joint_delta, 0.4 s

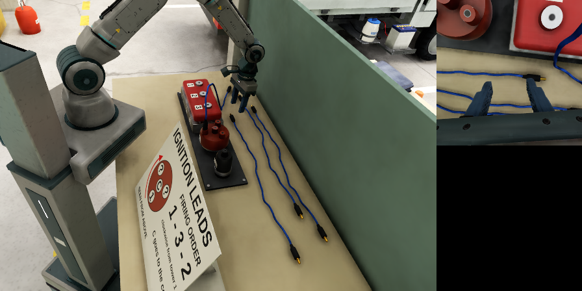R joints 35 45 -13 95 12 48 -15, 434 -362 124, -10 8 -99, 61 79 1, 52. Torso joints 615. Base. Camera -521 -678 839, 68 27 -68, 43 -90 7

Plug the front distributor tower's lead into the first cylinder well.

R459596479351637678826500 B500500500
